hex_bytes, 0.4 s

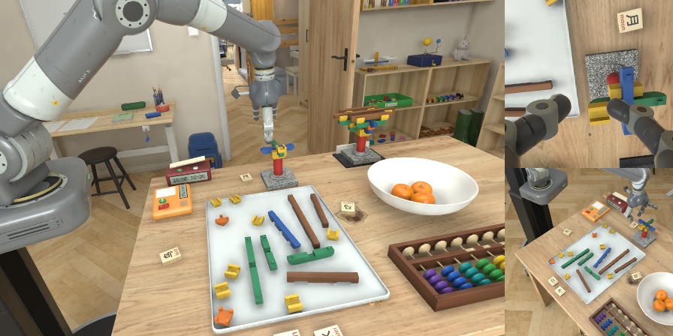R 26 333 905, 1 100 5, -3 -5 100, 36, tips 0 -30 176, 30 123 158, 0 29 178, -30 124 157. Base. Camera 552, -3 45 89, 100 7 0

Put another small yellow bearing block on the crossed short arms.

BBC5C098A81B7BFDD7C04800800800800800800800800800800800800800800800
